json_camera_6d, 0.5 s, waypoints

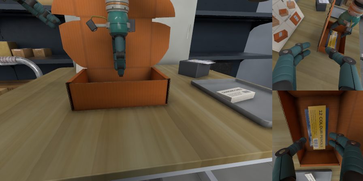R -49 -70 385, 0 93 38, -15 -37 92, 61, tips 0 -40 146, 12 39 147, -12 39 147. L -263 -220 388, 68 53 51, 42 29 -86, 40, tips 0 29 146, 12 -28 146, -12 -28 146. Base. Head -6 22. Camera 176, 0 -93 -37
{"right": {"position": [-0.049, -0.070, 0.385], "rotation": [-0.989, 0.056, -0.135, -0.147, -0.373, 0.916], "gripper": 0.061, "thumb": [0.000, -0.040, 0.146], "index": [0.012, 0.039, 0.147], "middle": [-0.012, 0.039, 0.147]}, "left": {"position": [-0.263, -0.220, 0.388], "rotation": [0.604, -0.797, 0.029, 0.421, 0.287, -0.860], "gripper": 0.040, "thumb": [0.000, 0.029, 0.146], "index": [0.012, -0.028, 0.146], "middle": [-0.012, -0.028, 0.146]}, "base": [0.000, 0.000, 0.000], "head": [-0.104, 0.383]}

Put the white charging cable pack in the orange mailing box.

{"right": {"position": [0.103, -0.097, 0.382], "rotation": [-0.989, 0.057, -0.135, -0.147, -0.371, 0.917], "gripper": 0.062, "thumb": [0.000, -0.040, 0.146], "index": [0.012, 0.039, 0.147], "middle": [-0.012, 0.039, 0.147]}, "left": {"position": [-0.263, -0.220, 0.388], "rotation": [0.604, -0.797, 0.029, 0.421, 0.288, -0.860], "gripper": 0.040, "thumb": [0.000, 0.029, 0.146], "index": [0.012, -0.029, 0.146], "middle": [-0.012, -0.029, 0.146]}, "base": [0.000, 0.000, 0.000], "head": [-0.103, 0.383]}
